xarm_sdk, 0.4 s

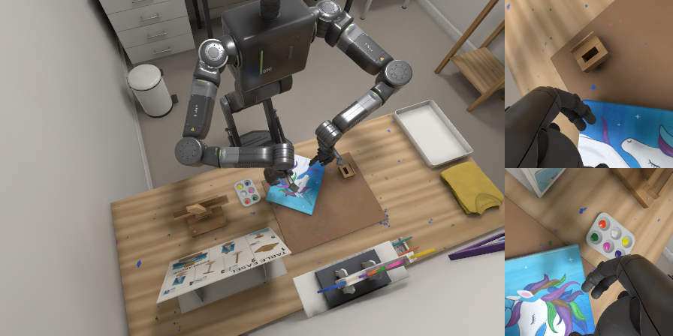R 399 -124 147, -6 60 -80, -15 -80 -58, 50, tips 15 14 125, 24 79 125, 6 79 126, -10 40 66, -21 39 60. L 391 43 111, -7 -45 -89, -5 -89 46, 49, tips 15 -14 124, 23 -79 125, 6 -79 125, -10 -40 66, -21 -40 59. Base. Camera 740 -417 1145, -39 18 -90, 43 90 -1
right.set_servo_cartesian([399.1, -123.9, 147.1, -144.0, 7.8, -5.1])
right.set_gripper_position(440)
right.move_thumb(15.2, 14.3, 124.5)
right.move_index(24.0, 78.9, 125.3)
right.move_middle(6.0, 79.1, 125.6)
right.move_ring(-9.6, 40.1, 66.2)
right.move_little(-21.2, 39.1, 59.7)
left.set_servo_cartesian([391.3, 42.8, 111.0, 152.7, 2.4, -4.7])
left.set_gripper_position(436)
left.move_thumb(15.1, -14.5, 124.1)
left.move_index(23.4, -78.7, 125.4)
left.move_middle(5.8, -78.8, 124.7)
left.move_ring(-9.7, -39.9, 66.2)
left.move_little(-20.8, -39.5, 59.2)
base.move(0.0, 0.0, 0.0)

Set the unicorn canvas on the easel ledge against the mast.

right.set_servo_cartesian([376.0, -117.8, 136.2, -144.3, 6.4, -21.5])
right.set_gripper_position(438)
right.move_thumb(15.2, 14.1, 124.7)
right.move_index(24.0, 79.1, 125.3)
right.move_middle(5.9, 79.1, 125.6)
right.move_ring(-9.6, 40.1, 66.7)
right.move_little(-21.2, 39.0, 58.9)
left.set_servo_cartesian([423.0, 38.8, 109.7, 149.8, 1.6, -21.2])
left.move_thumb(15.1, -14.6, 124.9)
left.move_index(23.5, -78.7, 125.2)
left.move_middle(5.8, -79.0, 124.8)
left.move_ring(-9.7, -40.0, 66.4)
left.move_little(-21.2, -39.5, 59.8)
